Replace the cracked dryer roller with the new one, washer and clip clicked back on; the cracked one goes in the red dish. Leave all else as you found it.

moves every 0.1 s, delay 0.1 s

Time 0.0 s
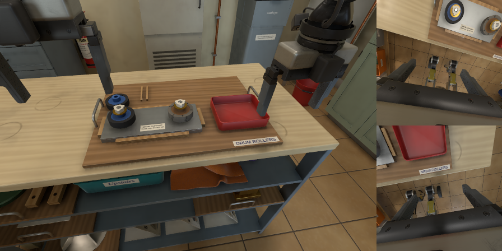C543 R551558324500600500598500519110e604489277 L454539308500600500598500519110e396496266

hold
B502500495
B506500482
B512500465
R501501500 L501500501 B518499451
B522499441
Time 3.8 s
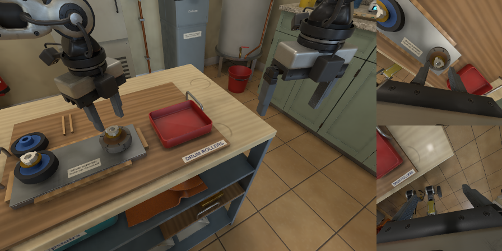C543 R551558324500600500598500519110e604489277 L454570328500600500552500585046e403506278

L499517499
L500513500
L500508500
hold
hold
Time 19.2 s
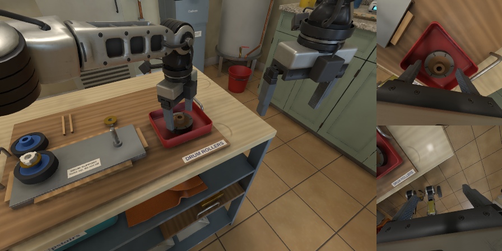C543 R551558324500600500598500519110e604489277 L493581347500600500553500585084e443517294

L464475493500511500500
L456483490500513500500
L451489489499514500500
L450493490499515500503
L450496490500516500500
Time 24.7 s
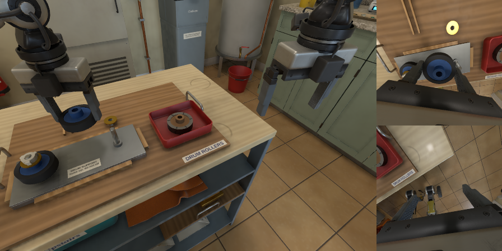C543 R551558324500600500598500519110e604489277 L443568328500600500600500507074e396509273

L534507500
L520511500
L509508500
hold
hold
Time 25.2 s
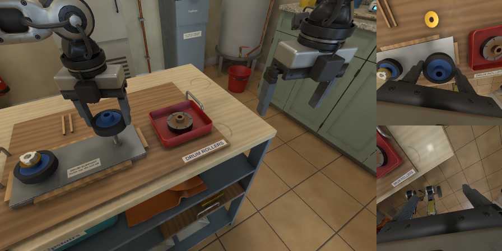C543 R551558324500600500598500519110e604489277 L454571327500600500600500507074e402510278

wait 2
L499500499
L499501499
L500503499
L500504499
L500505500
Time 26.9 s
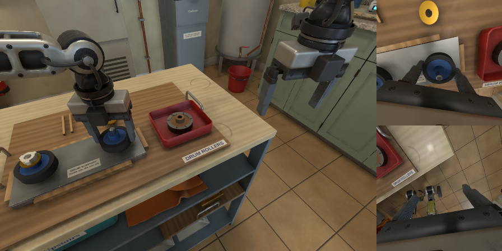C543 R551558324500600500598500519110e604489277 L454585327500600500600500507074e401517279

L500500500499500500516
hold
hold
hold
L500498500
L500490500
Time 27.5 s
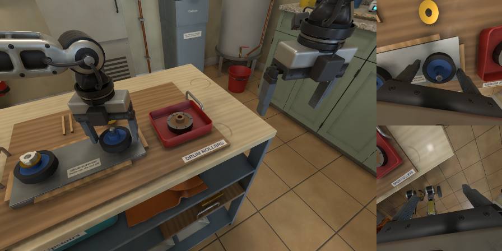C543 R551558324500600500598500519110e604489277 L454585327500600499600500506090e401517280

L500480500
L499473500e500485496
L499471501500499500494
L497474506500493500500
L495481511500487500493
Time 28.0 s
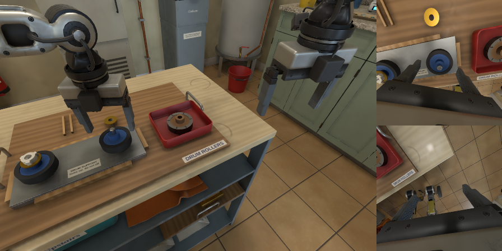C543 R551558324500600500598500519110e604489277 L453574327500600500600500507084e401511278

L493491515500484500500
L491499517500483500492
L491504517500483500500
L492507516500483500493
L492508515500483500500
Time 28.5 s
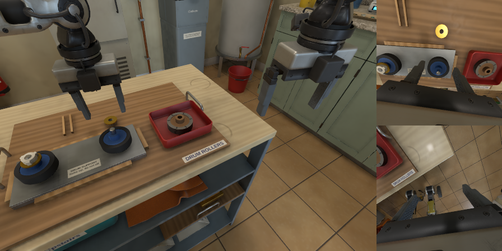C543 R551559324500600500598500519110e604489277 L449570336500600499592500539061e404511280

L492509515500483501493
L493509514500483501500
L493510514501483500500
L492511514501482500500
L492512514500482500500
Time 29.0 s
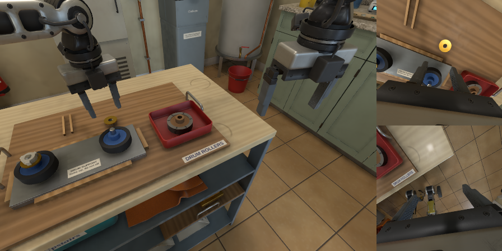C543 R551558324500600500598500519110e604489277 L445575343500600499576500565055e407514283

L493515515500483500500e509506506
L493516515501485500500
L494516512501490500500
L496516508500495500500
L497510504
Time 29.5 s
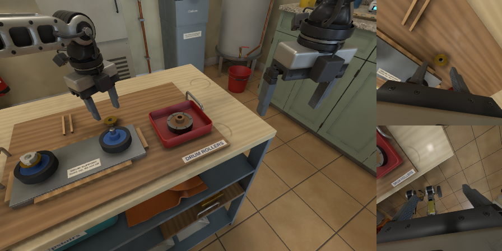C543 R551558324500600500598500519110e604489277 L441584351500600500554500584055e412519287

L499503501500499500500
hold
hold
L501506500
L501512500501500500500
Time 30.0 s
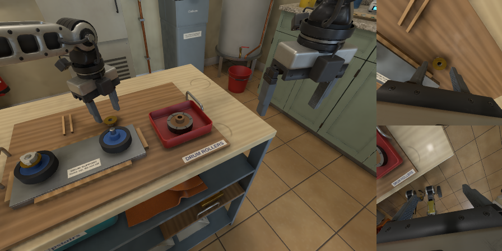C543 R551558324500600500598500519110e604489277 L441586352500600500552500585055e412520287

L500514500
L499512500
L500507500
hold
L500500500500501501500
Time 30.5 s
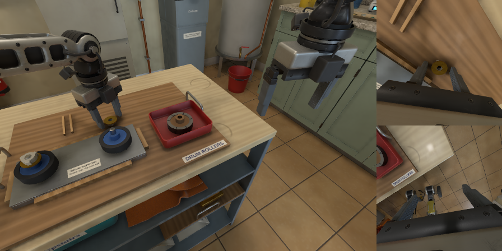C543 R551558324500600500598500519110e604489277 L441591352500600500552500585055e412522287

L500500500500501501460
L500499500500500500460
L500499500500500500460
L500500500500500500490
L500500500500500500490
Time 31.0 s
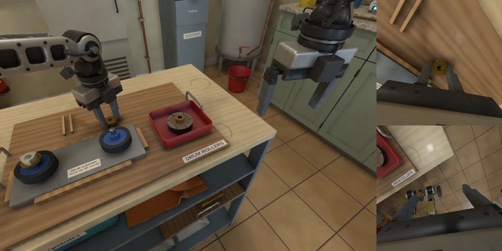C543 R551558324500600500598500519110e604489277 L441591352499600500553500585037e412522287

L500500500500500500490
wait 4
L500494500
L500486499
L502470496
L505458491
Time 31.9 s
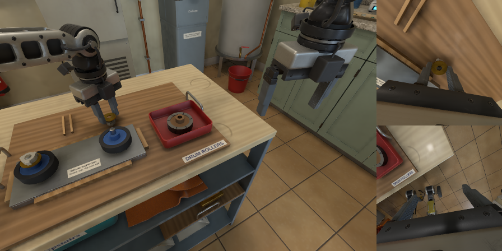C543 R551558324500600500598500519110e604489277 L441587352499600500553500585037e412521287

L511457479
L518466466
L522481458e485479484
L523496456e487485486
L518507465
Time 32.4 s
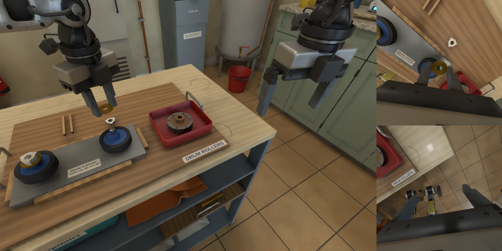C543 R551558324500600500598500519110e604489277 L450570335499600501553500585037e405508280

L512512477
L506509489
L502503496
hold
hold
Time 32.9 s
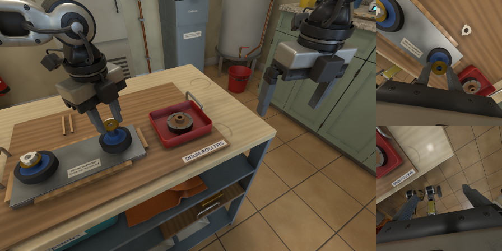C543 R551558324500600500598500519110e604489277 L454573327499600500553500585037e403507277

L500504501
L500507501
L500508500
L500509500
L500511500
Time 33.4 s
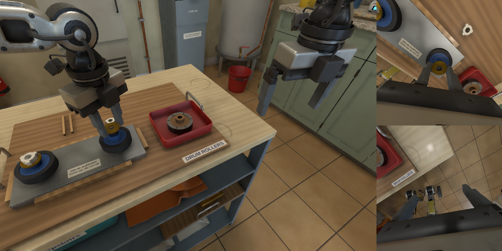C543 R551558324500600500598500519110e604489277 L454576327499600500553500585037e403508278

L500512500
L500507500
hold
hold
L500500500500500500513
hold
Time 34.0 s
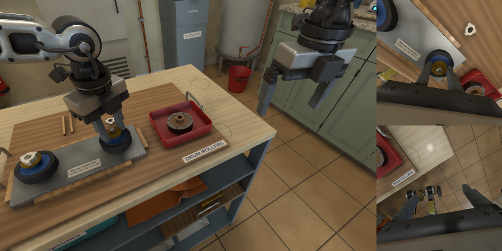C543 R551558324500600500598500519110e604489277 L454580327499600500553500585037e402510279

hold
hold
L500493500
L500481500
L496475509
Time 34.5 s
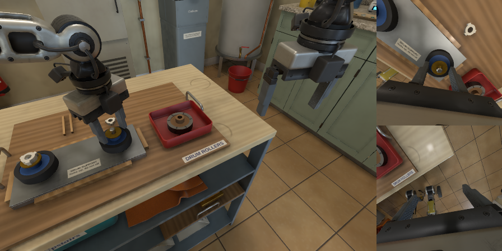C543 R551558324500600500598500519110e604489277 L454577327499600500553500585050e402509278

L487477524
L481488537500499500497
L477502544e516509514
L478518542500500500500e518515516
L482532534
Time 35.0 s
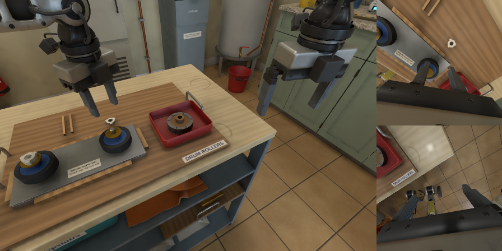C543 R551558324500600500598500519110e604489277 L446570342500600500552500585047e407510281

L488537523
L494532512
L497521505
L500509501
L500502500
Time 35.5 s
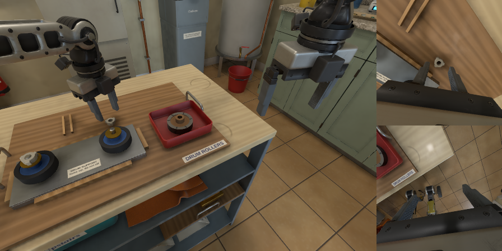C543 R551558324500600500598500519110e604489277 L441586352500600500552500585047e413520287

hold
hold
L500507500
L500513500
L500515500
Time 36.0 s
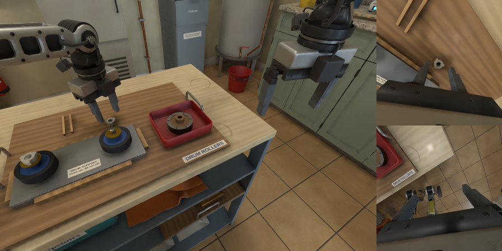C543 R551558324500600500598500519110e604489277 L441587352500600500552500585047e412521287

L500513500
L500508500
hold
hold
L500500500500500499460
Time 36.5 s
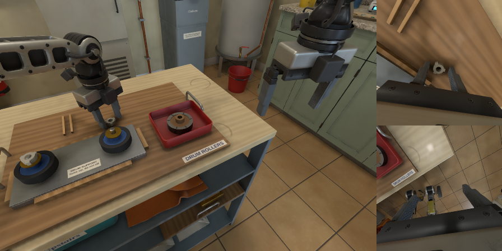C543 R551558324500600500598500519110e604489277 L441593352500600500552500585047e413523288

L500500500500500499460
L500500500500499500460
L500500500500500500490
L500500500500500500490
L500500500500500500490
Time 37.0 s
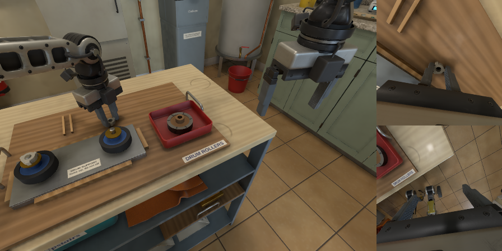C543 R551558324500600500598500519110e604489277 L441593352500600500552500585027e412523287

hold
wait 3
L500494500
L500485499
L502470496
L505457491
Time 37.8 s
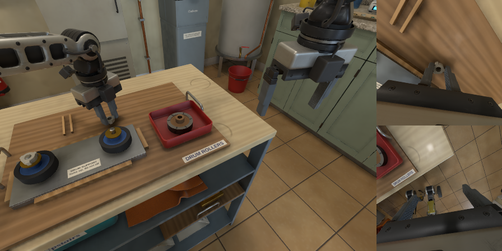C543 R551558324500600500598500519110e604489277 L441590352500600500552500585027e412522287

L511456479
L517464468e486472484
L522479459
L523493456
L519505464
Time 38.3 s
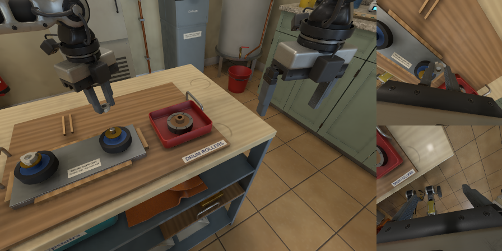C543 R551559324500600500598500519110e604489277 L448570339500600501552499585027e406509280

L513510476
L506508489
L502503497
hold
hold
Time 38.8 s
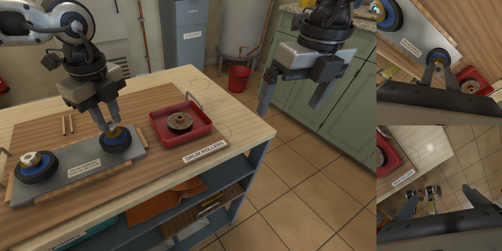C543 R551559324500600500598500519110e604489277 L454573327500600500552500585027e402508278

L500502500
L500505500
L500507500
L500507500
L500507500
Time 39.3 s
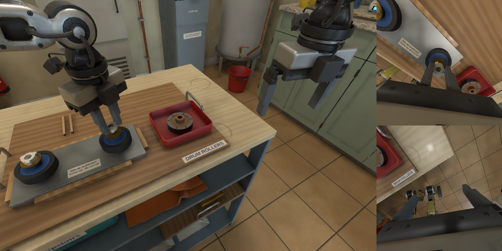C543 R551559324500600500598500519110e604489277 L454575327500600500552500585027e402508278

L500508500
L500509500
L500509500
L500511500
L500514500
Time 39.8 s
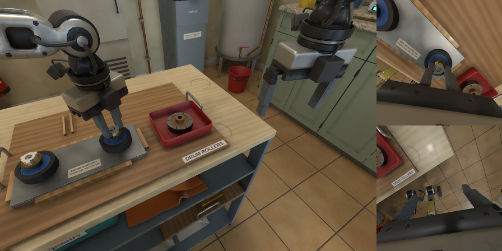C543 R551558324500600500598500519110e604489277 L454578328500600501552499585027e402510279

L500514500
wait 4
L500510500
L500506500
L500502500
L500499500
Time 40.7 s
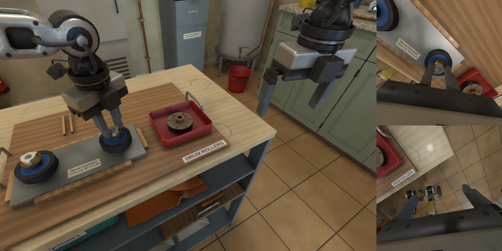C543 R551558324500600500598500519110e604489277 L454578327500600500552500585027e402510279

L500498500e501495499
hold
hold
L500499500
L500500500500500500515
hold
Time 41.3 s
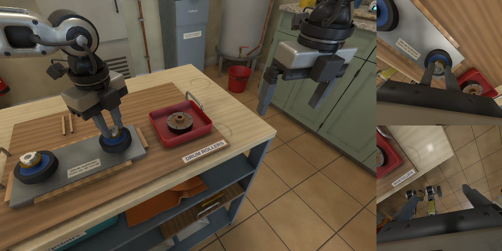C543 R551558324500600500598500519110e604489277 L454578327500600500552500585027e402509278

hold
hold
L500499500501500500513
L500487500503500500500
L500472500505500499525
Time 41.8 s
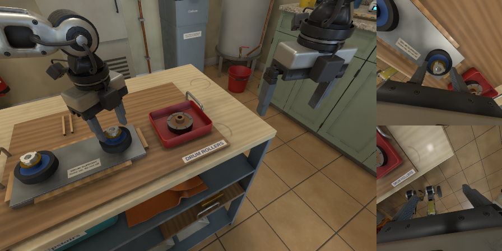C543 R551558324500600500598500519110e604489277 L454577327500600501552499585055e402509278

L500459497508500499500
L499453493511500499500
L499459488509500500500
L499470487505500500500
L499485492e496491490
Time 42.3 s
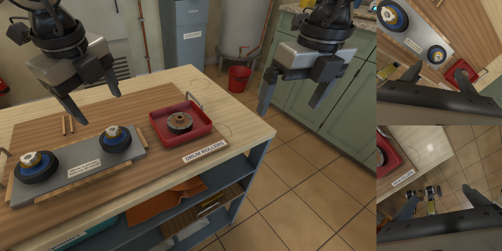C543 R551558324500600500598500519110e604489277 L454557324502599516552485584080e397500270

hold
hold
hold
hold
hold
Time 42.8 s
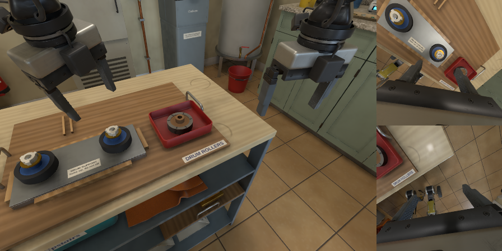C543 R551558324500600500598500519110e604489277 L453553322502598518552484584080e396498267

hold
hold
hold
hold
hold
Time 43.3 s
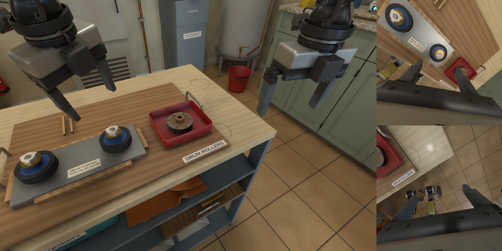C543 R551558324500600500598500519110e604489277 L453553322502598518552484584080e396498267

done
